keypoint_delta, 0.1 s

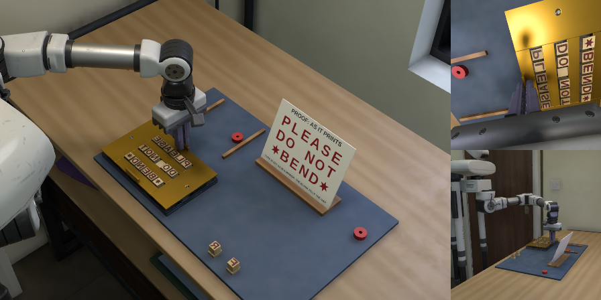R -96 986 984, 0 100 0, -74 0 -67, 4. Base. Camera 1036, 0 72 70, 100 0 0

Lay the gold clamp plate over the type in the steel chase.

R500505500497500496503500502 B500500500
